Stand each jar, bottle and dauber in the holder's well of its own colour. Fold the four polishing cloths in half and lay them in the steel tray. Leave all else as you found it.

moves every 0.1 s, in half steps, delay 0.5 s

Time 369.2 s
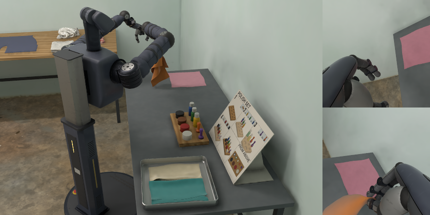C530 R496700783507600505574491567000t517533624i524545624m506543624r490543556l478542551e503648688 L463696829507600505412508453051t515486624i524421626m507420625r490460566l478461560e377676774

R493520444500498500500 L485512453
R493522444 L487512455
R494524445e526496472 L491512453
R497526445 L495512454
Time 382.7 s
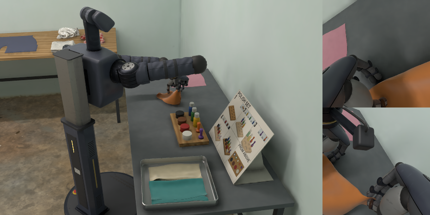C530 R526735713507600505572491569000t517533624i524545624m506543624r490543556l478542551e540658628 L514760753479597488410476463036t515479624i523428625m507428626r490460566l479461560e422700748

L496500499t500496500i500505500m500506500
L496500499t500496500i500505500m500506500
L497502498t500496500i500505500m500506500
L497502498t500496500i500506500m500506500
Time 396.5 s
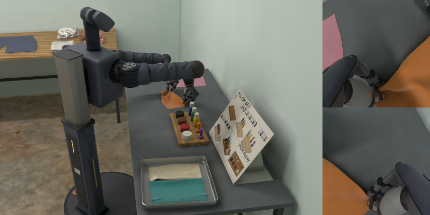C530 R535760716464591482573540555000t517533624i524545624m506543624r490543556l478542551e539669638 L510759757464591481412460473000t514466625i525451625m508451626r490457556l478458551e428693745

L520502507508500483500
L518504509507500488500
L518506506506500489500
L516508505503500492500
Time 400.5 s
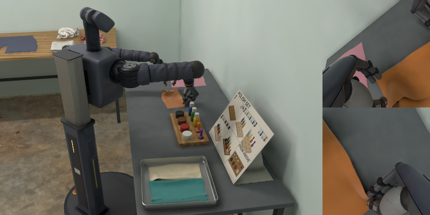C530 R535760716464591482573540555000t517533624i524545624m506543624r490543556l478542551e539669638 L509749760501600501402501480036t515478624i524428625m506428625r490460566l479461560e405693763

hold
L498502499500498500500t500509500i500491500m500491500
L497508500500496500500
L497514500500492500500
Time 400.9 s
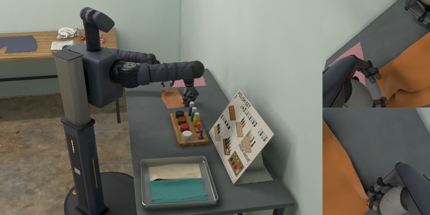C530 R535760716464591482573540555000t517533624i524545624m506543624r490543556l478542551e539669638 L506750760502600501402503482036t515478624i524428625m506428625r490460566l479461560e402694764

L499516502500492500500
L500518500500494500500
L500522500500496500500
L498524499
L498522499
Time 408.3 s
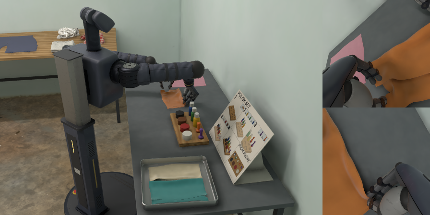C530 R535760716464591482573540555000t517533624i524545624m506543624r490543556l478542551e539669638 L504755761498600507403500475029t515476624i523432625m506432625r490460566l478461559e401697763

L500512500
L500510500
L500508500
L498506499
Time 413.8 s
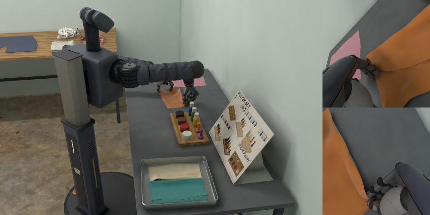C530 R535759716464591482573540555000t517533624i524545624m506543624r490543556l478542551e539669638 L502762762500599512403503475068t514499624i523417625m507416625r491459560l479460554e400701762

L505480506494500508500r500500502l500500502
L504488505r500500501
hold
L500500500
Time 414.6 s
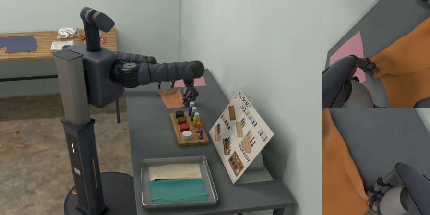C530 R535760716464591482573540555000t517533624i524545624m506543624r490543556l478542551e539669638 L504756763495600507403497476074t515498624i524408625m507409625r490460566l478461559e403697762

L501498508500502507500
L501498511500502510500
L502498514499502514500
L502498514499504514500
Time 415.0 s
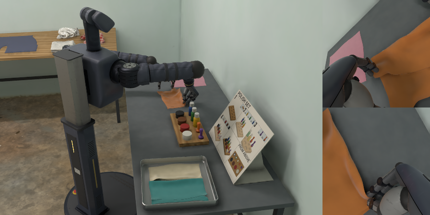C530 R535760716464591482573540555000t517533624i524545624m506543624r490543556l478542551e539669638 L504756763495600507403497476075t515498624i524408625m507408625r490460566l478461559e403697762

L501500511499502512500
L500504510498502506500
L500510507
L499514504
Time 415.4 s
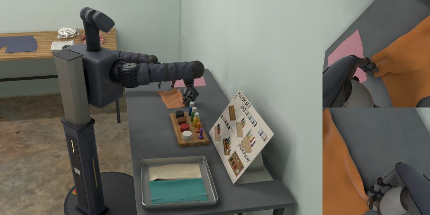C530 R535760716464591482573540555000t517533624i524545624m506543624r490543556l478542551e539669638 L504756765489599507403490477075t515498624i524408625m507408625r490460566l478461559e407695761

L502514501502500501500
L500512500
L501508498
L500506500
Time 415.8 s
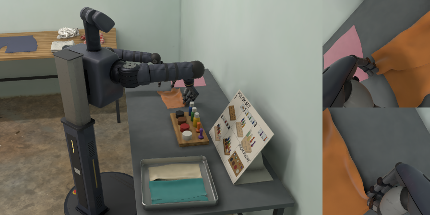C530 R535760716464591482573540555000t517533624i524545624m506543624r490543556l478542551e539669638 L504756767482598506404483479075t515498624i524408625m507408625r490460566l478461559e410694760

hold
hold
hold
L500502500
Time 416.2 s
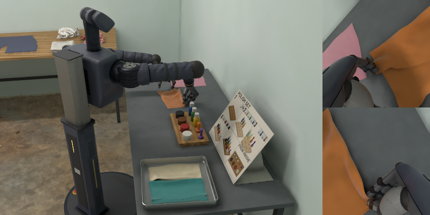C530 R535760716464591482573540555000t517533624i524545624m506543624r490543556l478542551e539669638 L504759768481598507404483479075t515498624i524408625m507408625r490460566l478461559e410695759

L498504499
L498504499
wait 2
Li500501500
L497504500
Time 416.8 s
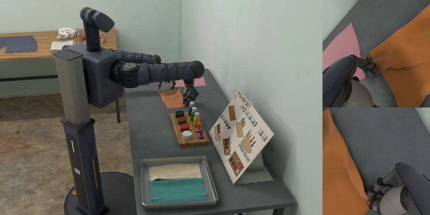C530 R535760716464591482573540555000t517533624i524545624m506543624r490543556l478542551e539669638 L504759768481598507404483479075t515498624i524408625m507408625r490460566l478461559e410695759

L495504504
L491504506
L486504505
L484502501i499501500
L482502501
L480500500
L480500497i500503501
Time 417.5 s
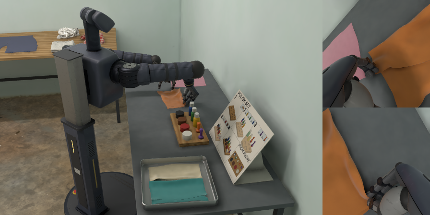C530 R535760716464591482573540555000t517533624i524545624m506543624r490543556l478542551e539669638 L503760768482598507404484479075t515498624i524408625m507408625r490460566l478461559e409696759

L481500495
L481500495
L481500495i500503500
L484500495
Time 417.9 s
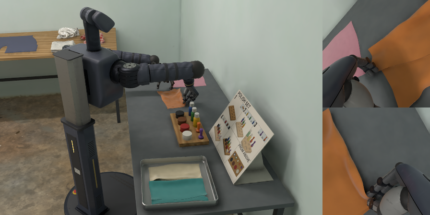C530 R535760716464591482573540555000t517533624i524545624m506543624r490543556l478542551e539669638 L500760768482598507404483479076t515498624i523407625m507408625r490460566l478461559e406696761

L485502496
L491500498i501501500
L497500498
L498500499
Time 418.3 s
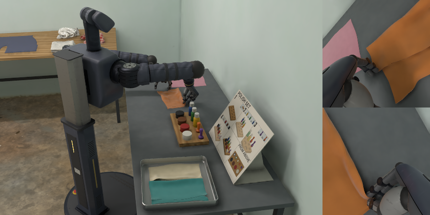C530 R535760716464591482573540555000t517533624i524545624m506543624r490543556l478542551e539669638 L496760767482598507404483479075t515498624i523408626m507408625r490460566l478461559e402696763

hold
Li501500500
Li500499500
hold
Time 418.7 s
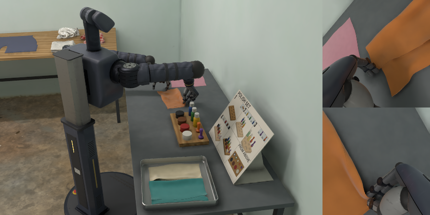C530 R535760716464591482573540555000t517533624i524545624m506543624r490543556l478542551e539669638 L494760767481598507404483479074t515498624i524409625m507408625r490460566l478461559e400696764

L500496500
L500492500
L500490500
L504490498
L510492497498498499500
L512496497
L512500497500500500500
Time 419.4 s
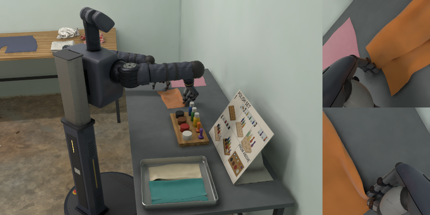C530 R535760716464591482573540555000t517533624i524545624m506543624r490543556l478542551e539669638 L494759766481598507404483479075t515498624i524409625m507408625r490460566l478461559e400696764

L511504499
L506508499
L503510500
L500506500
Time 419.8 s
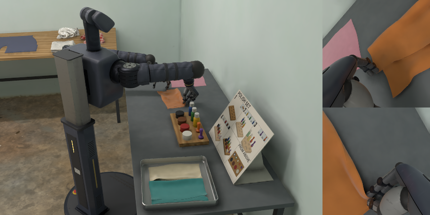C530 R535760716464591482573540555000t517533624i524545624m506543624r490543556l478542551e539669638 L495758766482598506404483478075t515498624i524409625m507408625r490460566l478461559e401696763

L500504500
hold
hold
hold
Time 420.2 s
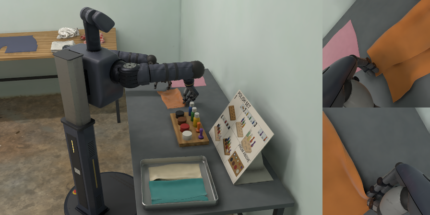C530 R535760716464591482573540555000t517533624i524545624m506543624r490543556l478542551e539669638 L497759766481598506404483479075t515498624i524409625m507408625r490460566l478461559e403696762

hold
L498504499
L498506499
hold
Li500499500
hold
L497504500
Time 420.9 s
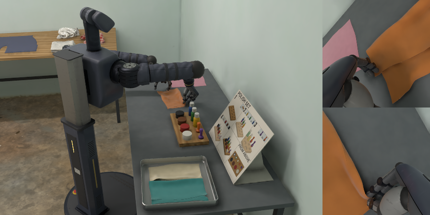C530 R535760716464591482573540555000t517533624i524545624m506543624r490543556l478542551e539669638 L497760766482598506404483479075t515498624i524409625m507408625r490460566l478461559e403697762

L496506499
L491506498
L485504496
L482504497
L481504495
L481504495i501504500
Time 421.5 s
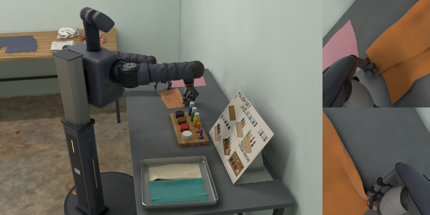C530 R535760716464591482573540555000t517533624i524545624m506543624r490543556l478542551e539669638 L497760766482598506404484479075t515498624i524408625m507408625r490460566l478461559e402697762

L481504495
L481504495i500505501
L481504495
L481504495i500505501
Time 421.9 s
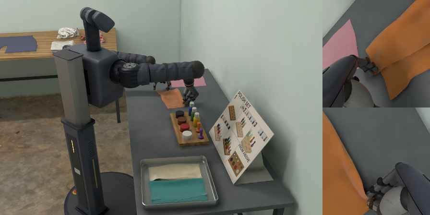C530 R535760716464591482573540555000t517533624i524545624m506543624r490543556l478542551e539669638 L494760765482598506404484479077t515498624i523405625m507408625r490460566l478461559e400697764

L478504496i500506501
L480504497
L484504498i500506500
L488504499
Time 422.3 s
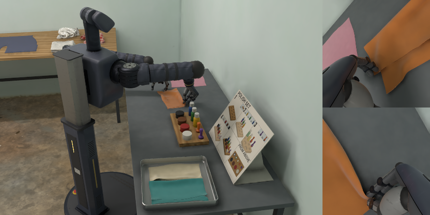C530 R535760716464591482573540555000t517533624i524545624m506543624r490543556l478542551e539669638 L491760764482598506404484479076t515498624i524406625m507408625r490460566l478461559e396697765

L491504498
hold
hold
L497504500
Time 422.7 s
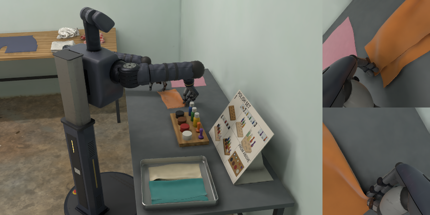C530 R535760716464591482573540555000t517533624i524545624m506543624r490543556l478542551e539669638 L488760763483598506404484479075t515498624i524407626m507408625r490460566l478461559e393698766

hold
Li500502501
L497500500
L497494500
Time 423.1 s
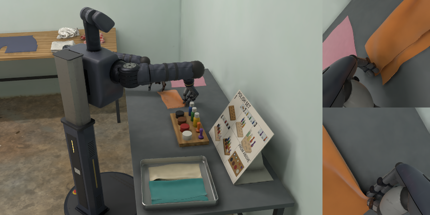C530 R535760716464591482573540555000t517533624i524545624m506543624r490543556l478542551e539669638 L487760763482598506404484479075t515498624i524409625m507408625r490460566l478461559e393698766

L500486500500500503500
L504476498i500501500
L512474497499500502500t500491500i500505499m500508500
L525480497t500488500i500508499m500512500
L535488497496498502500t500488500i500510500m500512500
L538492496494498501500t500489500i500512500m500512500
L537494498494498501500t500491500i500505500m500505500
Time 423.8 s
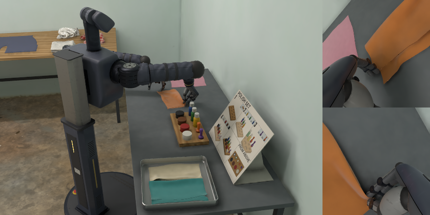C530 R535760716464591482573540555000t517533624i524545624m506543624r490543556l478542551e539669638 L487757763481598506404483479074t515498624i524411626m507408625r490460566l478461559e393696766

L537496498497496500500t500498500i500505500m500505500
L537498498497496500500t500497500
L537498498496498499500i500503500
L538498499496498499500t500491499i499505499m500505499r500499498l501500499
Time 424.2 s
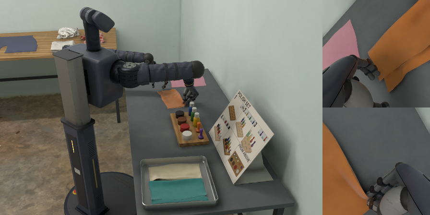C530 R535760716464591482573540555000t517533624i524545624m506543624r490543556l478542551e539669638 L493754762480598503404481478047t515485624i524423626m507423625r490460566l478461559e400695764

L538500499496496499500t500499500i500501500m500501500r500499500l501500500
L538500499496496499500i500499500m500499500
L538502499496496499500r500500501
L537502501497496500500
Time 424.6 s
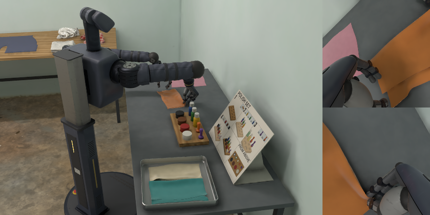C530 R535760716464591482573540555000t517533624i524545624m506543624r490543556l478542551e539669638 L501754762479598500405480477037t515480625i524427626m507427625r490460566l478461559e408695761

L539504502496494502500
L536504502496494502500
L530504500497496500500e537484471
L523502500498496499500e529484479
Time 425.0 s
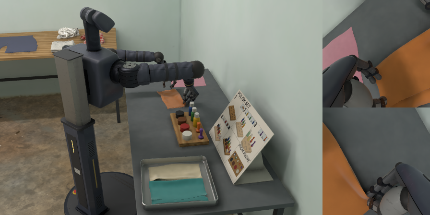C530 R535760716464591482573540555000t517533624i524545624m506543624r490543556l478542551e539669638 L509754762480598495405479475035t515478624i524428625m507428625r490459566l479461559e416694755

L516502502e521488483
L509502502e513494490
L503500502500500500500e506496495
hold
